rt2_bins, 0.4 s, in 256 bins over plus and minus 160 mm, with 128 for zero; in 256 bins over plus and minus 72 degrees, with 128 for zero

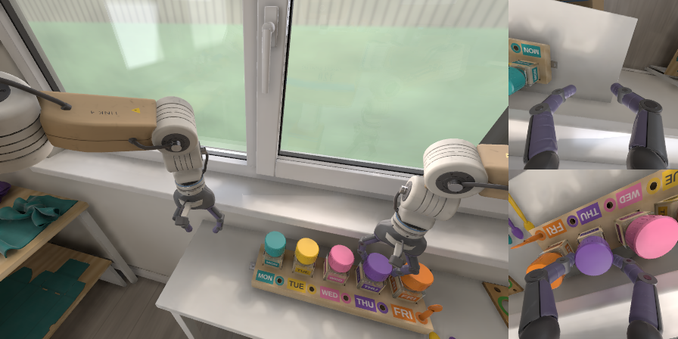R 386 -299 134, 0 0 -100, 58 81 0, 51, tips 0 -33 146, 0 34 146. L 436 156 183, 0 0 -100, 0 100 0, 54, tips 0 35 146, 0 -35 147. Base. Camera 108 3 639, 79 4 -61, 5 -100 0

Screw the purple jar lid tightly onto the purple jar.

0 128 128 150 128 128 128 132 128 109 131 128 153 134 128 128 128 128 128 128 147 128 128 128 128 128 128 128 128 128
